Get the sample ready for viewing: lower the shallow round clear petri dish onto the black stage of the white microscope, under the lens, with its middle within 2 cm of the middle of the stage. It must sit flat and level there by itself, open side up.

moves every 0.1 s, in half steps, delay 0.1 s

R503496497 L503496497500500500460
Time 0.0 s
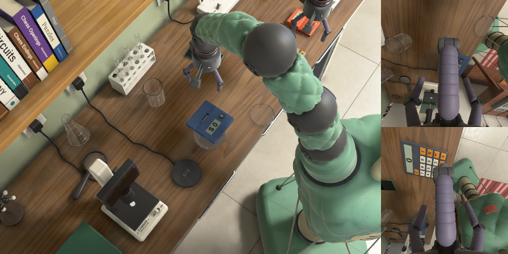C564 R584788473500600500599500513102e640678426 L497781424500600500599500513102e528663364

R511496498 L507500499499496501460
R526496496 L516508499497492506460
R547498492 L530518503492484510500
R567498490 L541528503488478514500
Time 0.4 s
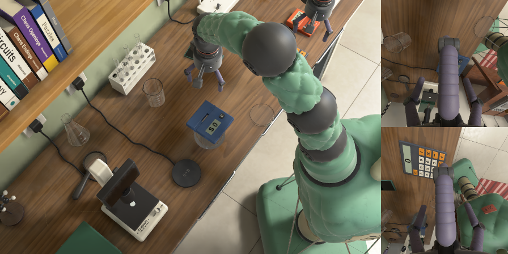C564 R586788473500600500599500513102e641678426 L499782424499600498599501516101e528663365

R588498487 L552536507485472516460
R602496488 L559544506484466518460
R605496485 L563548507483464520460
R597496487 L565548506482462522475
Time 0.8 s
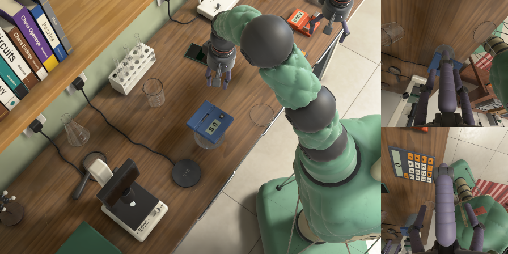C564 R600788471500600500599500513102e650674424 L507789426491599489594512532040e527665371

R578498488 L565548506482462522500
R560498491 L565548506482462522500
R537498493 L566548507482462522500
L566548507483462520500
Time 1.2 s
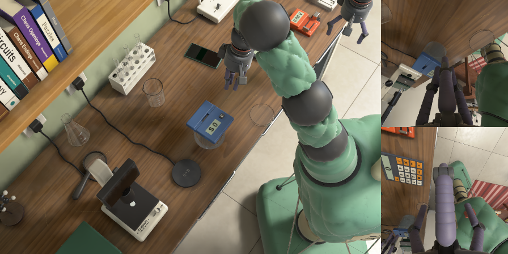C564 R613788470500600500599500513102e660672420 L518797427482595475583528549020e527671384

L568548506483462520500
L566548504483462520500
L568548506481462520500
L568548506481462520500
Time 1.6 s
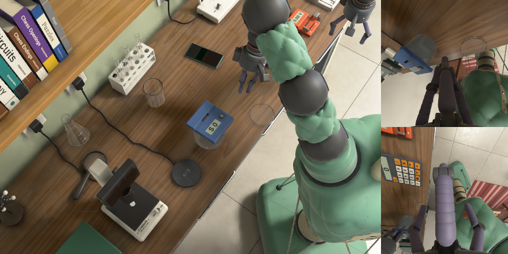C564 R614788469500600500599500513102e661671420 L529806428478589460566543562020e530679400

L566548507481462520500
L568548506482462522500
L568548506483462520500
L566548504483462520500
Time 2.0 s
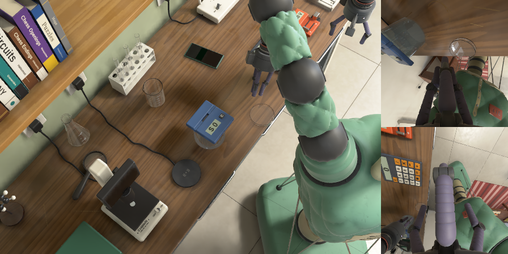C564 R614788469500600500599500513102e661671420 L540815430478581445544558568020e535691416

L562544506484464518500
L558540504484468518500
L548532505488474514500
L538524503491480511500
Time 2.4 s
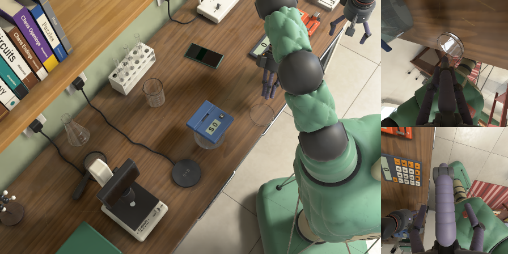C564 R614788469500600500599500513102e661671420 L550822431482573434523569569020e541703427

L525516501495486507500
hold
L507502499
hold
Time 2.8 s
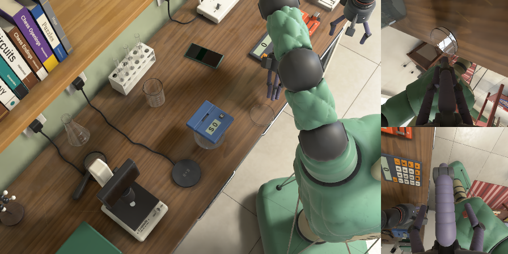C564 R614788469500600500599500513102e661671420 L555825432484570430515572568020e544709432

L501498499500500500500
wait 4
R503496497 L500496497
R503494497 L500494497
hold
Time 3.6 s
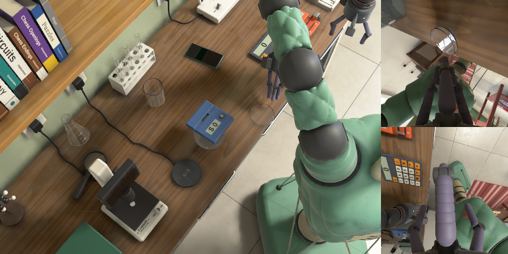C564 R615788469500600500599500513102e661671420 L555826432484570430515572568020e544709432

hold
hold
L502498496
L502508482
L505518463
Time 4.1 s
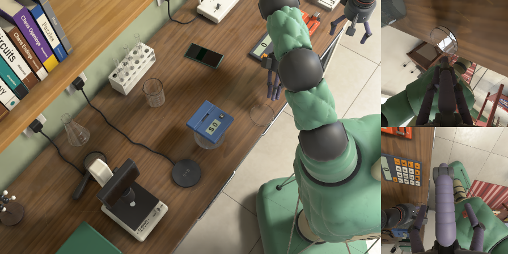C564 R615788469500600500599500513102e661671420 L555825431484570430515572568020e544709432

L507532442
L507544431
L506546441
L502542458
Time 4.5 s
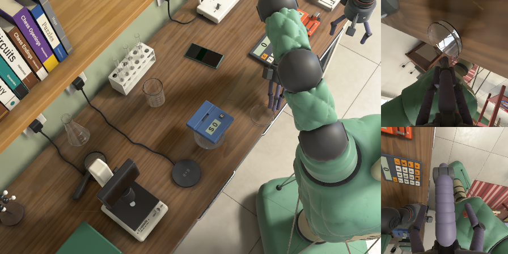C564 R615788469500600500599500513102e661671420 L556831422484569430515572568020e543711431

L500528479
L500514492500500500480
L500504497
L501502499
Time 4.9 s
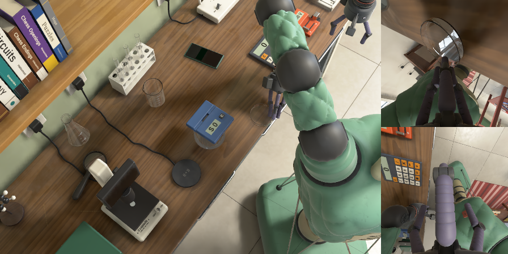C564 R615788469500600500599500513102e661671420 L556836419484569430515572568020e542715432

hold
hold
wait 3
L500494500
L500480500
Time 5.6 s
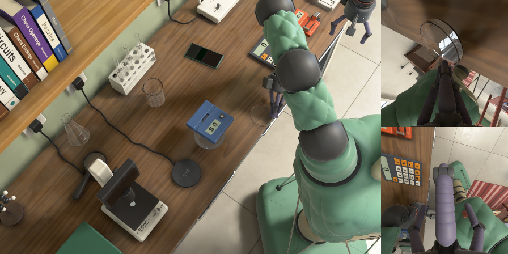C564 R615788469500600500599500513102e661671420 L556837419484569430515572568004e542715432

L499462501
L498438504
L497424508
L497428508
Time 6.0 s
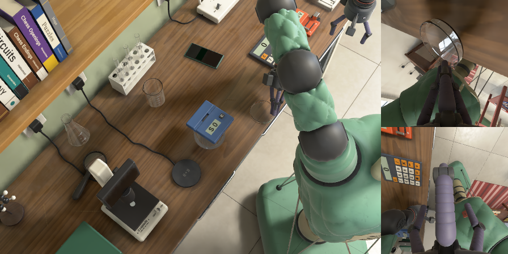C564 R615788469500600500599500513102e661671420 L555830419484570430515572568004e542711430

L498442507
L500464503
hold
hold
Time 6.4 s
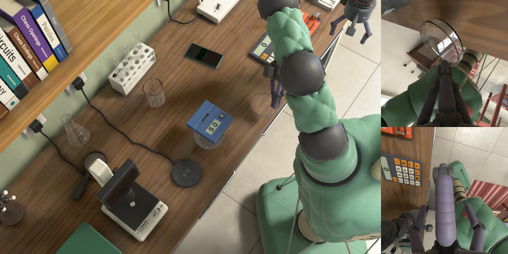C564 R615788469500600500599500513102e661671420 L555822421484570430515572568004e542703427

hold
hold
L494480505
L485462513500502500500
L471432521
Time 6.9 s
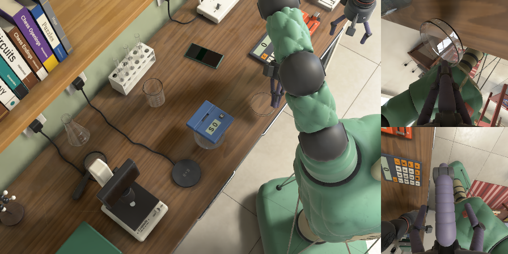C564 R615788469500600500599500513102e661671420 L555821421484569430515572568004e542702426

L455412522500506500500
L437398514500508500500
L421394499500512500500
L406406474499514501500
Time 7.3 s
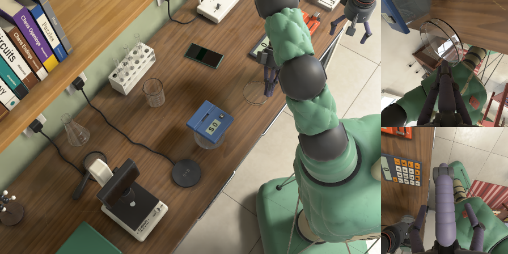C564 R615788469500600500599500513102e661671420 L546806425482570431518571568004e540693420

L399420451499516501500
L396442430499518501500
L396460416499518501500
L400478405499520501500
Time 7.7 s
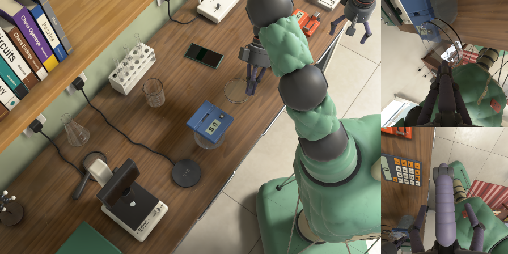C564 R615788469500600500599500513102e661671420 L529793417476570433524571566004e533683407

L401490398499520501500
L404496395499520501500
L404498392500518503500
L406500394501518501500
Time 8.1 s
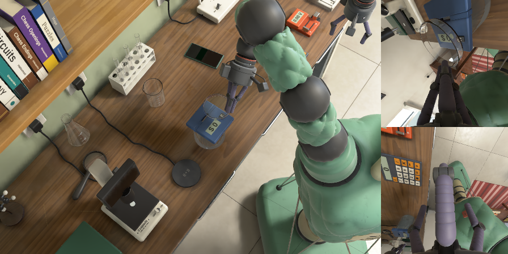C564 R615788469500600500599500513102e661671420 L514792402470570435530572563004e527677392

L407500392501518501500e474480427
L407502392500518500500
L409504391499520501500
L412508388499520501500
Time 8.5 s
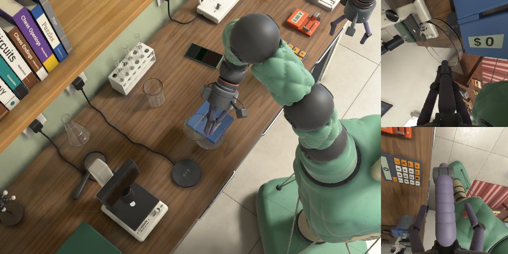C564 R615788469500600500599500513102e661671420 L495792382462570439537571559004e522673379

L416512387499520501500
L422518385500520500500
L426524383501520501500
L435534381501520501500
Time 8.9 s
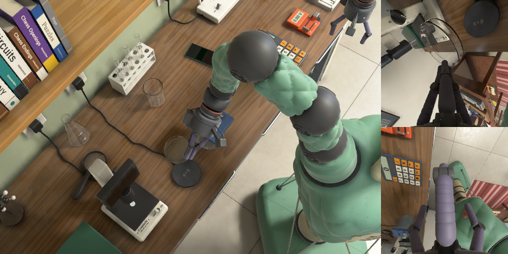C564 R615788469500600500599500513102e661671420 L482794366456570443543572555004e520672367

L443542381500520500500
L454548387500518500500
L465550399500516500500
L480544421500512500500
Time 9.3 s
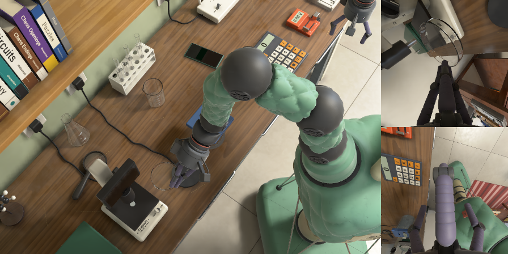C564 R615788469500600500599500513102e661671420 L470802344450570449549572549004e517674359

L490534441500508500500
L497520464
L501510480
hold
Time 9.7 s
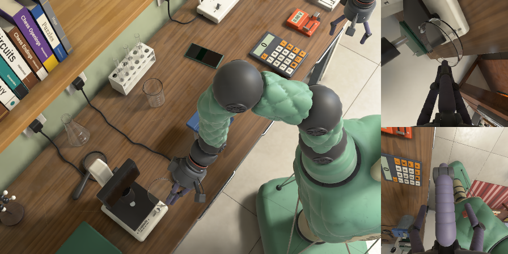C564 R615788469500600500599500513102e661671420 L468808334447569451551572547004e513679355

hold
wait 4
L503498500
hold
hold
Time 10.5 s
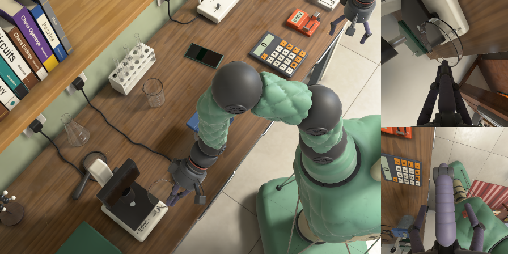C564 R615788469500600500599500513102e661671420 L468808334447569451551572547004e513680355

hold
L485498492
L465500486
L437502479
L418504472
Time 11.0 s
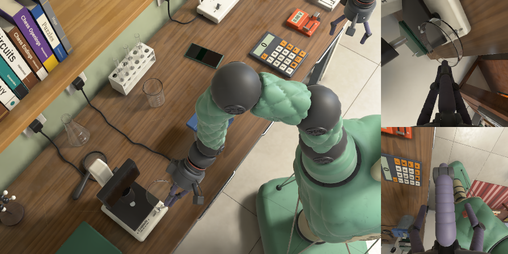C564 R615788469500600500599500513102e661671420 L466809333447569451551572547004e512680355

L407504469
L411506470
L434514479501502501500
L461518487
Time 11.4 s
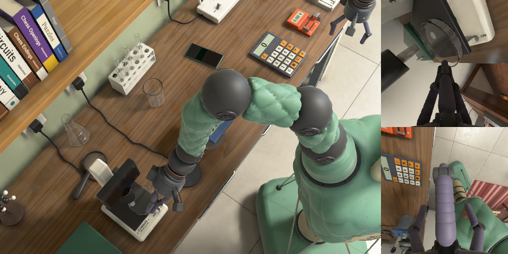C564 R614788469500600500599500513102e661671420 L453810329448570451551572547004e507684353

L485516492
hold
hold
hold
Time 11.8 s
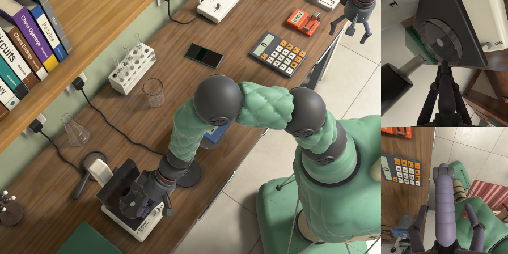C564 R615788469500600500599500513102e661671420 L446813327447569452551572547004e504687352

L503500497500500500510
hold
hold
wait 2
L501496499
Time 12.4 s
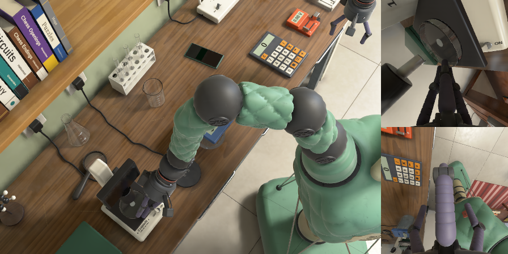C564 R615788469500600500599500513102e661671420 L446813327447569452551572547013e504687352

L503494500500500500506
L506482503
L514470506
L531456510
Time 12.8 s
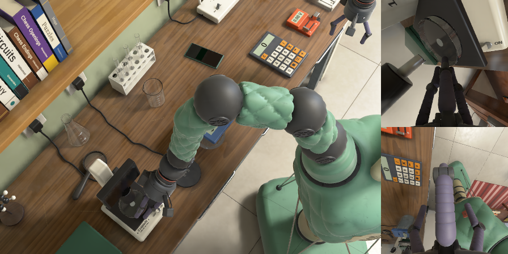C564 R615788469500600500599500513102e661671420 L446813327447569452551572547020e504687352

L553448514
L574442516
L587442518
L586446517e562448503
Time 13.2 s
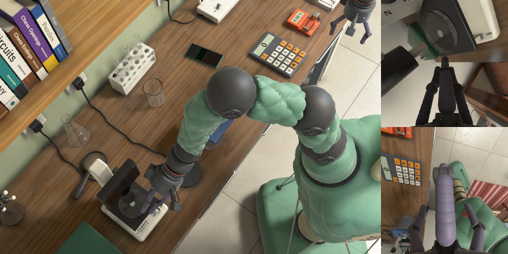C564 R615788469500600500599500513102e661671420 L453805330447569452551572547020e512679353

L577452516500500500530e558454501
L559462511e541464500
L542474508e533476500
L524484503
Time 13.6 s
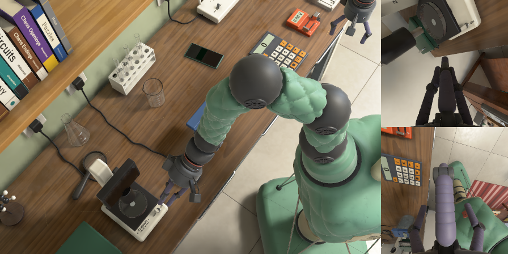C564 R615788469500600500599500513102e661671420 L466797333446569452551572547021e522671353

hold
R503498497
hold
hold
